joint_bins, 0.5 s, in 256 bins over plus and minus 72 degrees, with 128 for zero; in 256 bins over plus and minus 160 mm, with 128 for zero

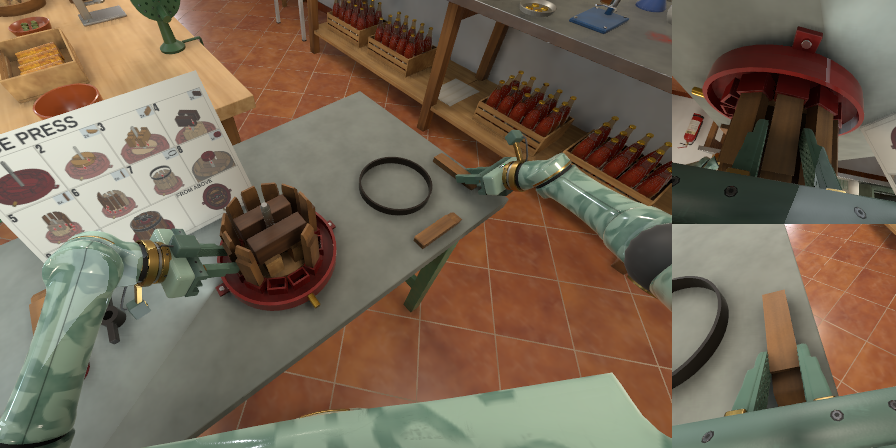R joints 48 41 -51 39 -71 41 -85, 631 -418 19, 68 37 -63, 48 -88 0, 29. L joints 5 22 -7 116 82 -92 -15, 421 152 90, 34 -64 -69, 88 48 -1, 35. Torso joints 385. Base. Camera 122 -10 591, 57 -8 -82, -13 -99 0

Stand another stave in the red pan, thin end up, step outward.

134 144 111 160 115 125 190 0 131 148 133 130 150 115 117 80 129 128 128 128
